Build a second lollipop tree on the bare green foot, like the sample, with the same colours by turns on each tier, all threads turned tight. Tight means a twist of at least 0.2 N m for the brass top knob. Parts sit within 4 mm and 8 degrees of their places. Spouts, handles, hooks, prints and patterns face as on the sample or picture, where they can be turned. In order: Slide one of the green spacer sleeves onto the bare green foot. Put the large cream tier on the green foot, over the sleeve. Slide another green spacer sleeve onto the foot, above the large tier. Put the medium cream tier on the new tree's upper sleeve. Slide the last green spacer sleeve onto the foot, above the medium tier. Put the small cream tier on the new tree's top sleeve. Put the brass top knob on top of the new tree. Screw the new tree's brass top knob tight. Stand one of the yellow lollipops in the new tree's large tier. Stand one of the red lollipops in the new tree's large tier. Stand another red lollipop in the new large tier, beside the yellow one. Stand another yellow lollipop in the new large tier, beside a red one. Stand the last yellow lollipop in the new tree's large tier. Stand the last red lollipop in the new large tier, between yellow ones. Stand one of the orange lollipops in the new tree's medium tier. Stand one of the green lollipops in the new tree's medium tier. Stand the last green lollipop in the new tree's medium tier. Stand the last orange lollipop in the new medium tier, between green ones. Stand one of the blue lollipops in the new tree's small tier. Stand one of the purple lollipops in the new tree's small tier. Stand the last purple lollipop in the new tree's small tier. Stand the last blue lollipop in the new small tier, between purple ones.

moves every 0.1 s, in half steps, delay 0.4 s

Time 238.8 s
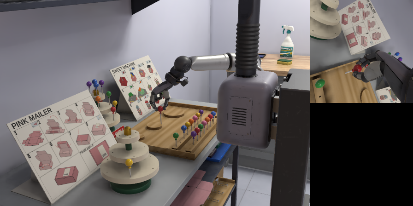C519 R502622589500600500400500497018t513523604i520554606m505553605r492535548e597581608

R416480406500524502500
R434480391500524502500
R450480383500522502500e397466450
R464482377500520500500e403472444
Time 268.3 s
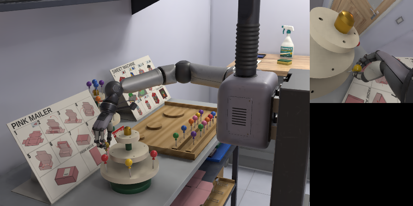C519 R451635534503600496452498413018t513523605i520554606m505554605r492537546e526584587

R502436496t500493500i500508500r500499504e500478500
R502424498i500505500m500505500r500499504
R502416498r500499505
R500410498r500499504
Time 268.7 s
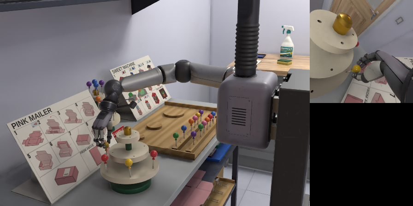C519 R451633534503600496452498413026t513520605i520558606m505558605r492536546e526583587

R500420496m500501500r500499504
R502438496
R502464498
hold
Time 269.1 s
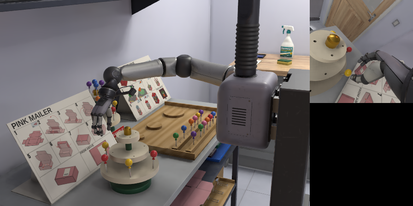C519 R451620534503600496452498413038t513514605i520565606m505564605r492535552e527578587

hold
hold
hold
R500500504
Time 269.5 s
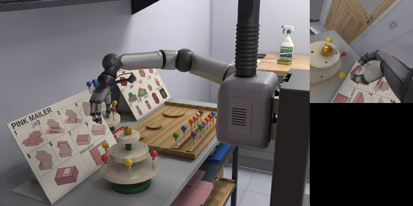C519 R451610534503600496452498413038t513514605i520565606m505565605r492534555e527572586

R502500518502504500500
R503500540504508502500
R505498566506514502500
R510498590508518504500e539504539
R516498614508522504500e551502547
R524502636510526504500e565500553
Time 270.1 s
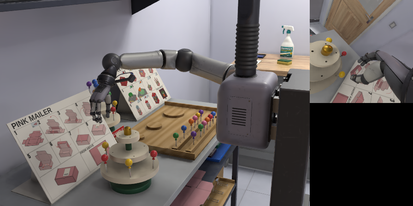C519 R451610535503600496451498413038t513514605i520565606m505565605r492534555e528572586

R537502653512532504500e581496557
R551502665512534504500
R567504673512538504500
R583508677512540502500
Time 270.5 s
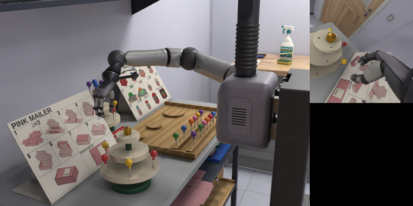C519 R453610550500600500442501418038t513514605i520565606m505565605r492534555e534572593

R601514676510542502500
R617518670508544502500
R631524658506544502500
R643532643504544500500
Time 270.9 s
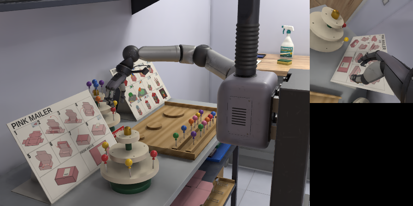C519 R461610580499600507426504432038t513514605i520565606m505565605r492534555e550571603

R650540625500542500500
R652546605498542500500
R650550583496540502500
R645556563496538502500
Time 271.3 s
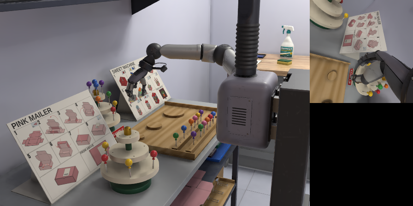C519 R481614612500599513411505455038t513514605i520565606m505565605r492534555e574573609

R635558546494534502500
R623558530492532502500
R608556516492528502500e577552453
R594554504492526502500e567550451
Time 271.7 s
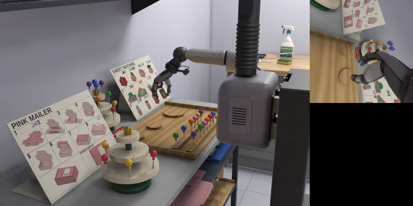C519 R508622633502599511402504480038t513514605i520565606m505565605r492534555e598582608

R578548497492522502500e555546453
R564542493492518502500e545536457
R548534491494514502500e533528465
R534526491496510502500e522526474
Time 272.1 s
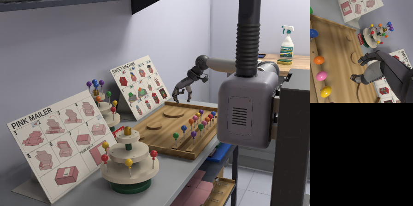C519 R531633640502600506400502500038t513514605i520565606m505565605r492534555e616591600

R520516492496506500500e514518482
R510508494e506508492
hold
R500498500500500500500
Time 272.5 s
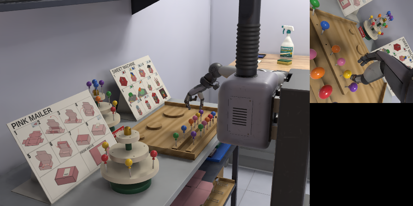C519 R544641639500600502401500512038t513514605i520565606m505565605r492534555e625599592

R498498500
hold
hold
R498498498
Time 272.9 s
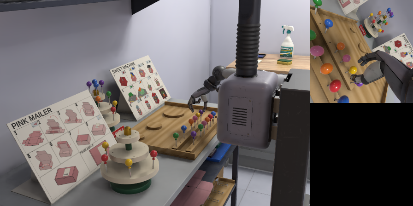C519 R547643638500600500401500515038t513514605i520565606m505565605r492534555e627601589

hold
R496498498
R496498498
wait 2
R498520498t500502500i500497500m500499500
R498540498t500506500i500493500m500495500
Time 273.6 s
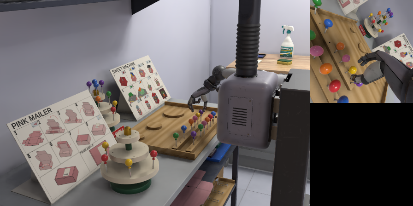C519 R547643638500600500401500515038t513514605i520565606m505565605r492534555e627601590

R498538500
Rt500505500i500493500m500495500
Rt500505500i500493500m500495500
Rt500505500i500493500m500495500
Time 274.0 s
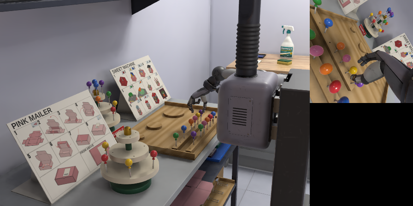C519 R547645638500600500401500515036t513514605i520563606m505564605r492534555e627601590

R500498498t500505500i500493499m500495500
Rt500500499i500498499m500495500
Rm500495500
R498496498m500497500
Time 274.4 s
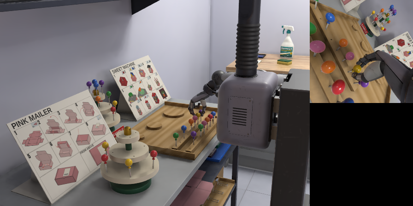C519 R547649638500600500401500515023t513521605i520555606m505557605r492534555e627601590

R498476498t501511498i499494499m500498499
R498452498t501518496i499491498m500496498r500500497
R498432498t501518496m500495497
R498420496500494500500i498491497
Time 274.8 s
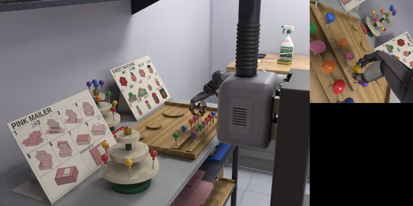C519 R547649638500600500401500515021t512519604i520553606m505552606r492534555e627601590

R498408492500478500500t502515496i498490497r500500498
R498402482500458500500r500500498
R495422454500446500500r500500498
R491450424500440500500t503517495m499493497r500500498
